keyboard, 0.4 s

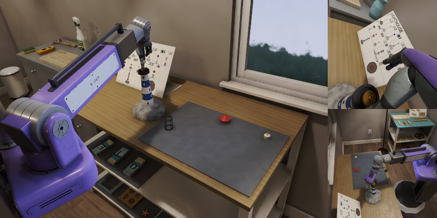R -148 486 1195, 0 100 0, -10 0 99, 93, tips 15 -10 122, 23 103 119, 6 99 124, -9 32 78, -18 32 71. Camera 1565, -5 54 84, 100 9 0

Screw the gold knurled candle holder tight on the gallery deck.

> x26 index -4 0 -1 middle 1 -42 -29
